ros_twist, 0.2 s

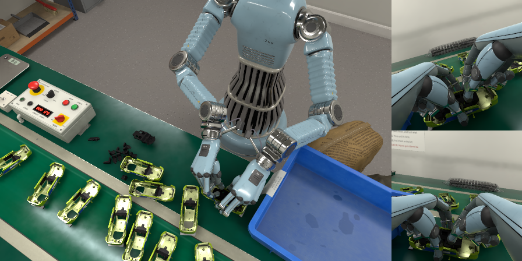R 775 134 60, 7 55 -83, 100 -1 7, 0, tips 18 74 127, 17 101 126, 7 69 80, -9 63 68, -21 61 59. L 776 162 35, 6 -42 -90, -100 -3 -5, 50, tips 16 -54 128, 25 -119 128, 7 -120 127, -10 -64 58, -22 -63 51. Camera 1111 257 898, -49 -29 -82, -49 87 -1

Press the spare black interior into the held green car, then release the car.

right_twist: {linear: {x: 0.001, y: 0.060, z: -0.016}, angular: {x: 0.13, y: -0.04, z: 0.01}}
right_gripper: {position: 0.000}
right_thumb: {thumb_x: 0.002, thumb_y: 0.028, thumb_z: -0.010}
right_index: {index_x: 0.003, index_y: -0.039, index_z: -0.010}
right_middle: {middle_x: 0.000, middle_y: -0.003, middle_z: -0.013}
right_ring: {ring_x: -0.004, ring_y: 0.000, ring_z: -0.009}
right_little: {little_x: -0.001, little_y: 0.001, little_z: -0.009}
left_twist: {linear: {x: 0.000, y: 0.000, z: 0.000}, angular: {x: 0.00, y: 0.00, z: 0.00}}
left_gripper: {position: 0.034}
left_thumb: {thumb_x: 0.000, thumb_y: 0.000, thumb_z: 0.000}
left_index: {index_x: 0.000, index_y: 0.000, index_z: 0.000}
left_middle: {middle_x: 0.000, middle_y: 0.000, middle_z: 0.000}
left_ring: {ring_x: 0.000, ring_y: 0.000, ring_z: 0.000}
left_little: {little_x: 0.000, little_y: 0.000, little_z: 0.000}
